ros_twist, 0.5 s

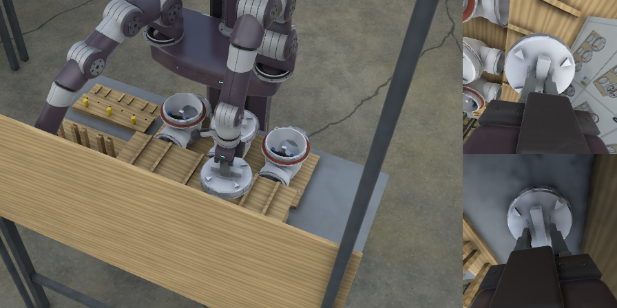R 557 -330 53, -1 1 -100, 100 0 -1, 40. L 401 188 248, 1 0 -100, 99 13 1, 20. Base. Camera 1396 601 1559, -61 -24 -76, -40 91 3

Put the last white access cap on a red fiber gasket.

right_twist: {linear: {x: 0.000, y: 0.000, z: -0.028}, angular: {x: 0.00, y: 0.00, z: 0.00}}
right_gripper: {position: 0.040}
left_twist: {linear: {x: 0.000, y: 0.000, z: 0.000}, angular: {x: 0.00, y: 0.00, z: 0.00}}
left_gripper: {position: 0.000}
cmd_vel: {linear: {x: 0.000, y: 0.000}, angular: {z: 0.000}}
